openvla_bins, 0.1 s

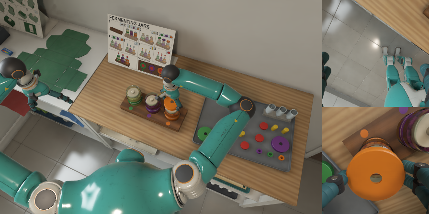R 54 -23 1038, 7 46 89, -60 -69 40, 71, tips 0 -44 145, 12 43 146, -12 45 146. L -453 -15 883, 7 45 89, 99 -13 0, 126, tips 0 75 145, 12 -74 147, -12 -74 147. Base. Camera 1088, -7 -45 -89

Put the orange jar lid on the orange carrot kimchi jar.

127 130 133 128 128 128 114 128 128 128 128 128 128 128 128 128 128 128 128 128 128 128 255 128 128 128 128 128 128 128 128 128 128 128 128
